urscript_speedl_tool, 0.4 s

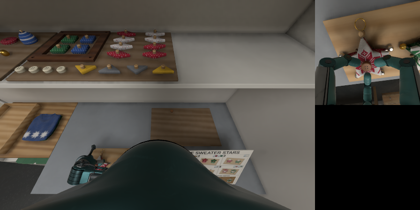R -392 772 56, 0 100 0, 77 0 -64, 36, tips 0 -27 137, 23 13 136, -23 13 136. Base. Camera 833, 0 83 56, 100 0 0

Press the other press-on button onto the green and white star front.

speedl(in_tool([0.229, -0.002, -0.038, 0.01, -0.01, 0.77]), a=5)
rq_move(193)
set_thumb([0.000, 0.000, 0.000])
set_index([0.000, 0.000, 0.000])
set_middle([0.000, 0.000, 0.000])
set_base([0.000, 0.000, 0.000])
